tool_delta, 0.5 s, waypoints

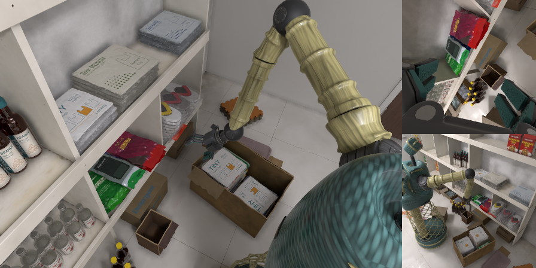R 54 1012 764, -67 74 9, 72 67 -18, 112. Camera 1782, 6 76 65, 100 -8 0

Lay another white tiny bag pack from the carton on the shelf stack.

R567683505481482474497
